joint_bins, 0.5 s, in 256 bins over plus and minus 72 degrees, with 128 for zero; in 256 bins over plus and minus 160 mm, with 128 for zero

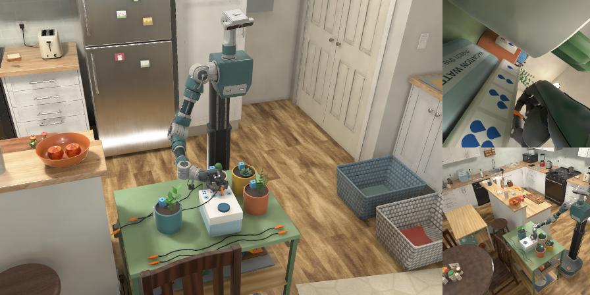R joints 12 26 0 76 114 -53 -172, 633 -228 158, 98 17 -10, -16 98 9, 0, tips 14 36 106, 19 57 109, 6 46 62, -10 43 56, -22 42 50. Torso joints 845. Base. Camera 2091 -749 1374, -80 28 -54, 32 95 2

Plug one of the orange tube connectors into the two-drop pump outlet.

127 131 126 135 122 132 132 0 128 128 128 128 128 128 128 128 128 128 128 128 128 128 128 128 128 128 128
